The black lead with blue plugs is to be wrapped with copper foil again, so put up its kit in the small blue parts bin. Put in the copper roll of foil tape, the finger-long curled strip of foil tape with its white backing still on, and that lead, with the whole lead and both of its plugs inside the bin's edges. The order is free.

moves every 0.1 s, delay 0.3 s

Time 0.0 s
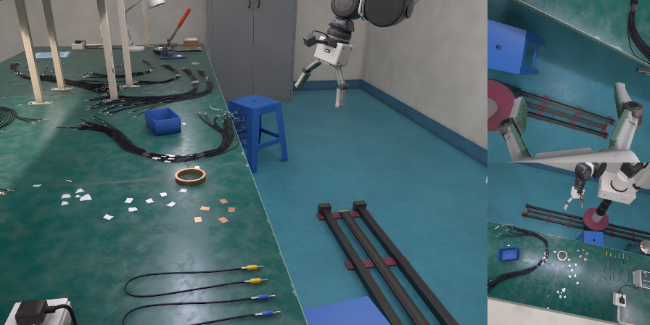C524 R550576529476597502437483576126e648448468

hold
B500496500
B500486500
B500471500
B500458500
B500448500
B500442500
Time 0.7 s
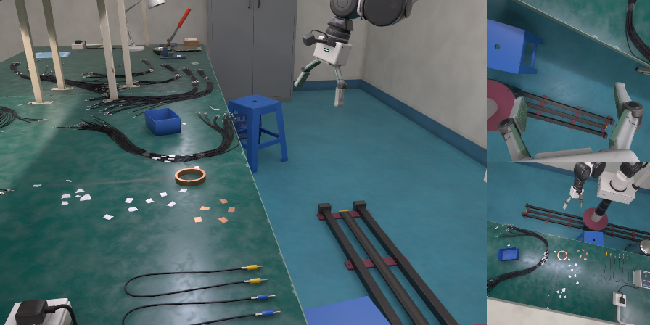C524 R549576535476597502437483576126e648448474

B500440500
B500441500
B500446500
B500455500
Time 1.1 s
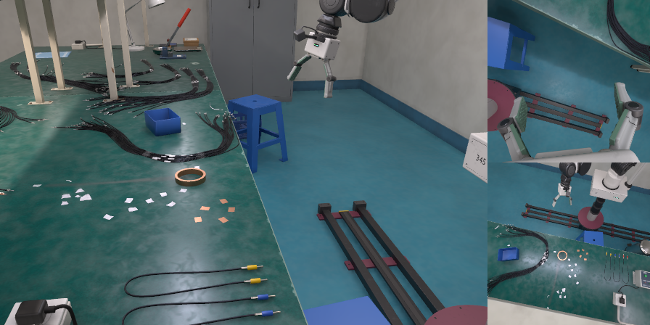C524 R546576559476597502437483576126e644448498

B500466500
B500480500
hold
hold
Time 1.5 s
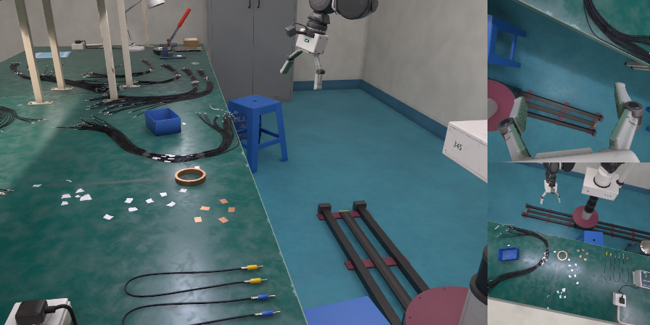C524 R543576579476597501437483576126e641448518

hold
hold
hold
hold
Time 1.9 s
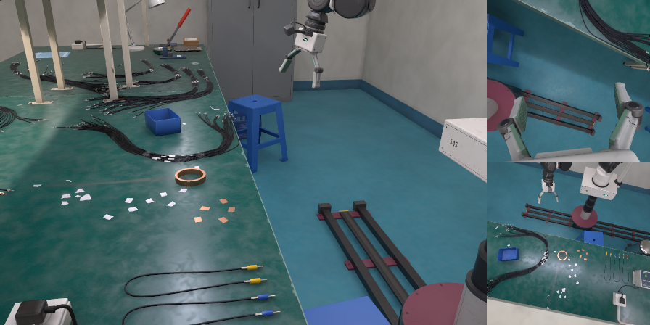C524 R543576581476597502437483576126e641448520

hold
R500501485502490501496
R500503469504480502493
R500504453507469503500
R499505446508463504497
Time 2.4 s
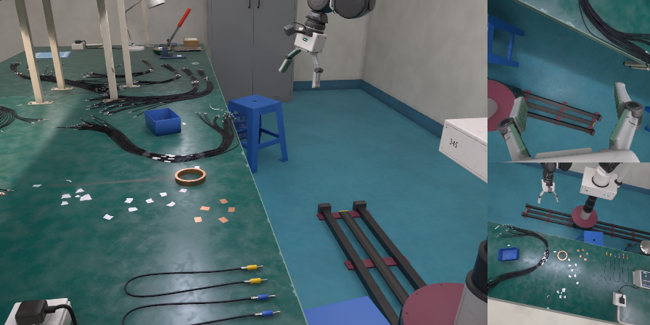C524 R543576580475597502435482574126e641448519

R499505442509460505500
R499505441510460505497
R500505441510460506500
R500505442511460506497
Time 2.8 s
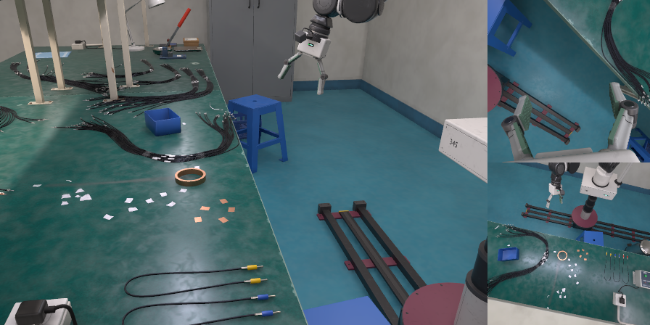C524 R542578562471596500412473540116e644445513

R500505443512460506500
R499505443513460506497
R499505444513460506500
R500505445513461506497
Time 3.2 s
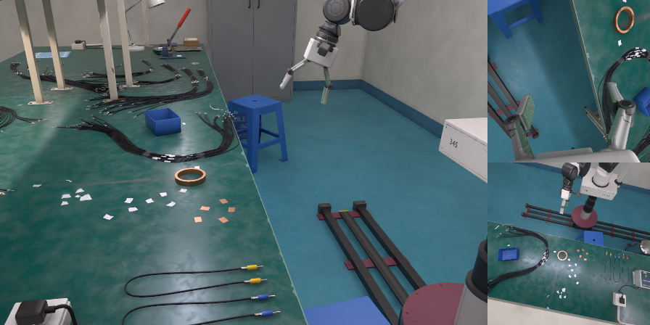C524 R542580541465594497407465489111e648443506

R500505446514461506500
R499505446515461507497
R499505446515461507500
R500505447516462507500
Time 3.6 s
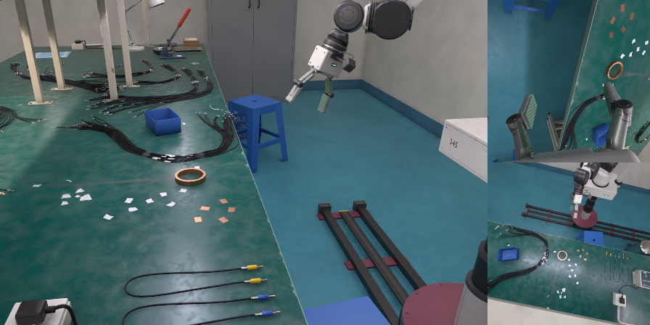C524 R542582521460592495427465442105e650442501

R500504448516462507500
R500504449517463508495
R499504450518463508500
R499505450518463508497
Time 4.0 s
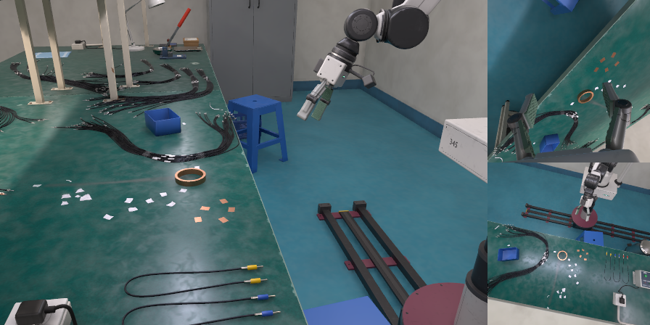C524 R541583502455589493465476409102e650441496

R499504450519463507500
R500504451519463507500
R500504451520464508500
R499504452520464508495
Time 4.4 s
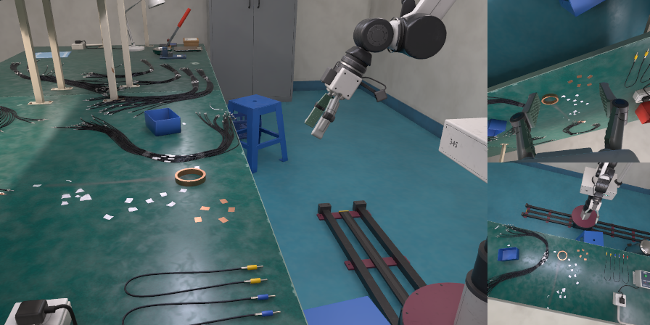C524 R541585485450586492511497401094e648442491

R499505452521465508500
R499504452521465508497
R500504452522465508500
R500504453522465508500
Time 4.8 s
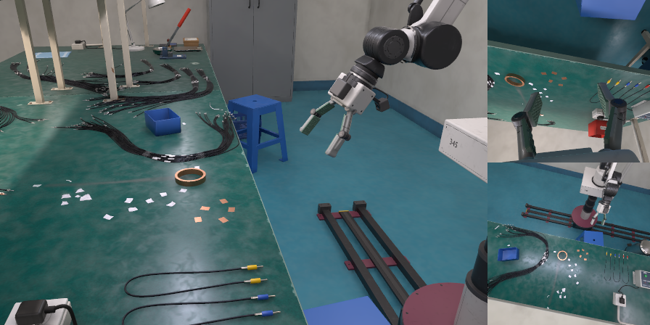C524 R541586468446584491551524418089e646443486

R500504454523466508500
R499504454523466509495
R499504453524467509500
R500505453524467509500
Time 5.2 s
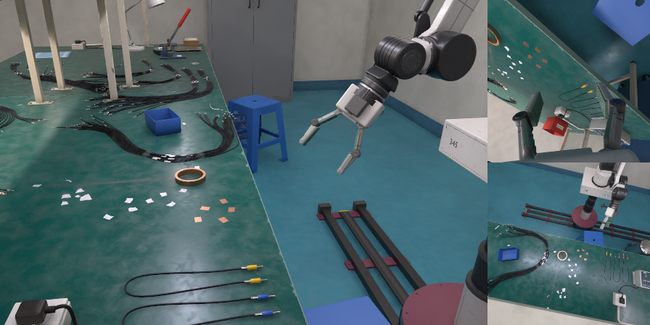C524 R540588451442581490575548456087e642444479

R500504453525467509500
R500504453525467509496
R499504452526468509500
R499504452526469508497
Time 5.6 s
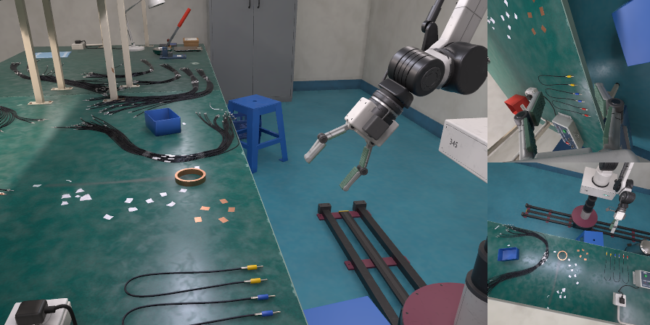C524 R540589434438577490577563505082e639447471

R499504452527469509500
R499505452527469509497
R497508453527470509500
R494512456528470509497
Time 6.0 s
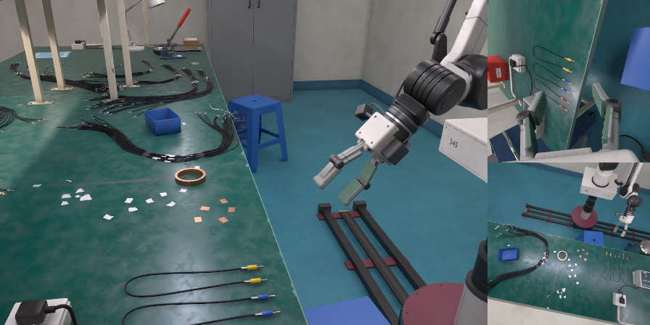C524 R540591417434574489559560553075e636450462

R489518461528471510500
R484525466529471510496
R478532474529473510500
R474537481528475509500
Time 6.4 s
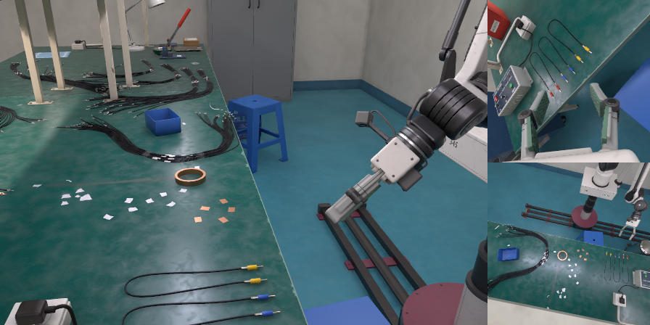C524 R538595401430570489527540588069e632456451

R475536489523479508500
R479530494517485506500
R487518498510491503500
hold
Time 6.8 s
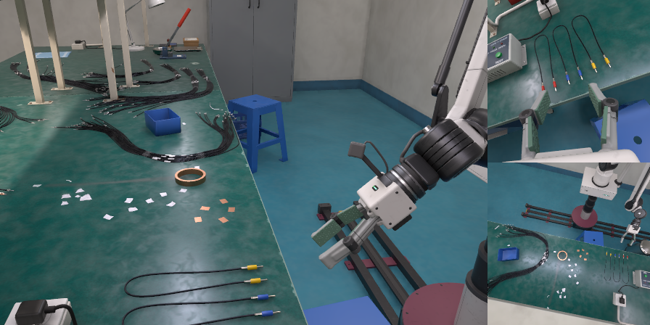C524 R529607394425566490494509599065e621469440

hold
R500500500
hold
hold
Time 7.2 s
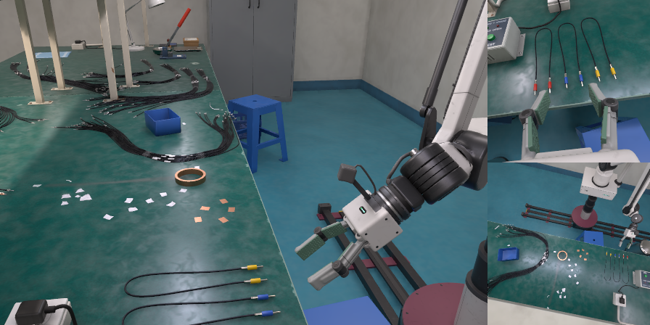C524 R526611393424564490486500599065e617474438

hold
R490508500
R479517501
R467526501
R463529501500501500500
R467529500
R474528500
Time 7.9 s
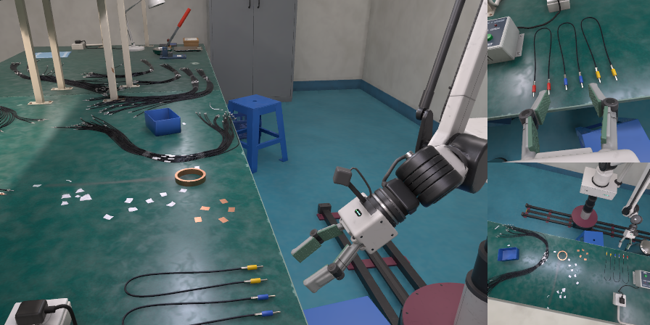C524 R521615393424565490486500599065e613479437

R484525500
R492522501
R497515501
hold
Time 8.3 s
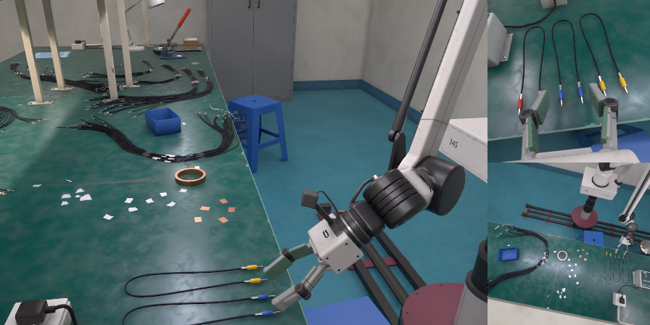C524 R511625393424564490487500599065e605489435

hold
hold
R500500500500500500460
R499500499500500500460
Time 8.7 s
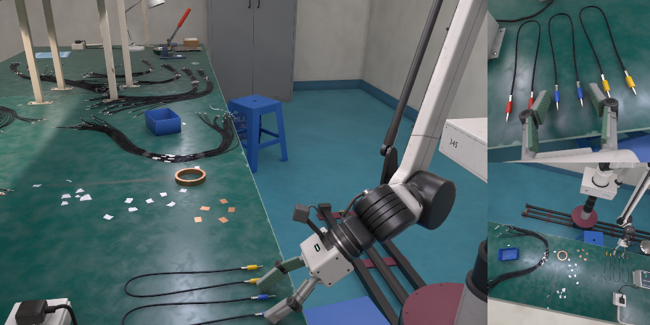C524 R509630394424564490487500599065e603492434

R499500500500500500460
R499501500500500500460
R499501500500500500460
hold
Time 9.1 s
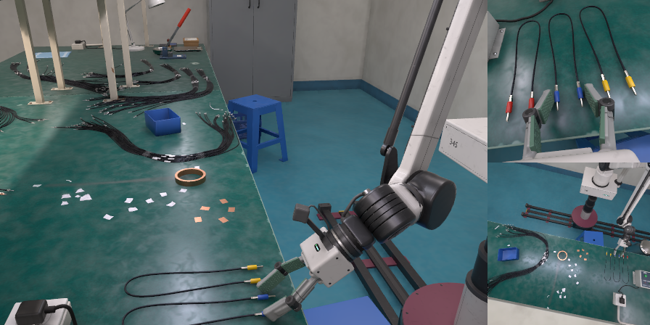C524 R509630393424564490487500599040e603492434

hold
hold
hold
R500499500
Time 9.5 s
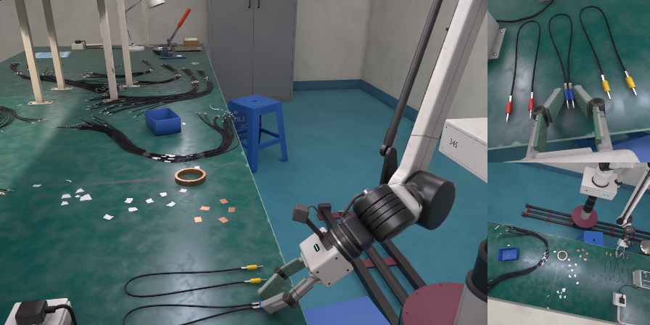C524 R509630393424564490487500599018e603492434

R500489500
R499476500
R496464499
R493456499
R489449498
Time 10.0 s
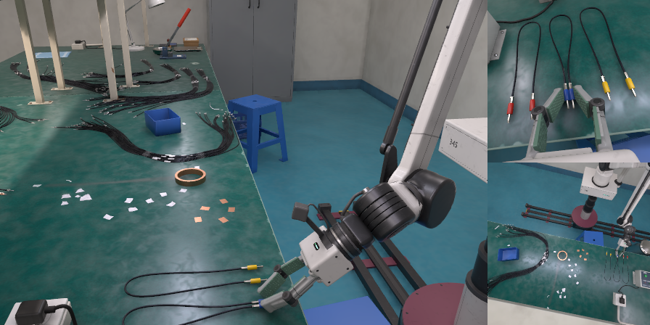C524 R509626393424565490487500599018e604489435

R487442498
R486439498
R485438498
R485438498
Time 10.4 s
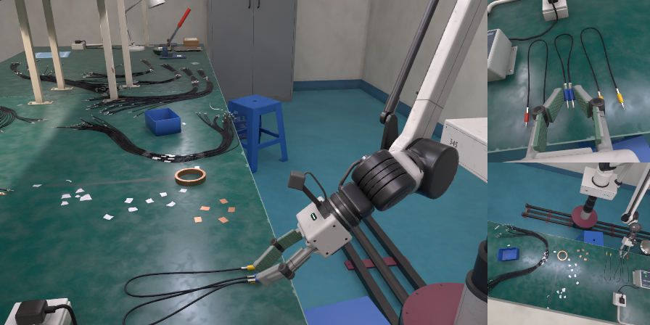C524 R505609393425565490487500599018e611477442

R485439498
R486441498
R487444498
R488453499
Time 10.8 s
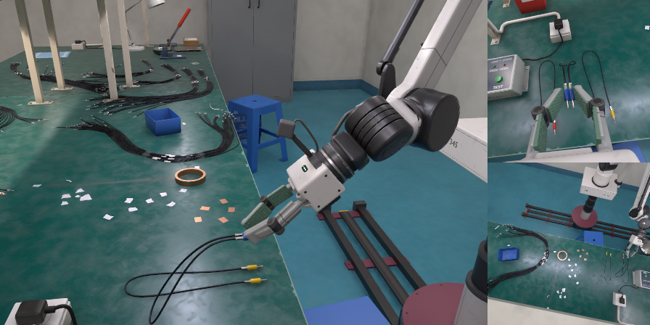C524 R501590392425565490487500599018e617468447

R491464499
R495479499
hold
hold
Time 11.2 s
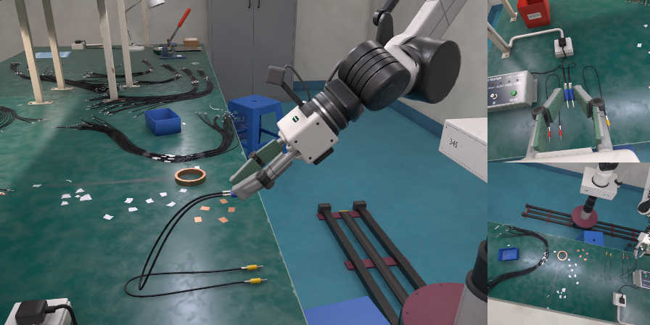C524 R496570392425565490487500599018e625459455

R499500500
hold
hold
hold
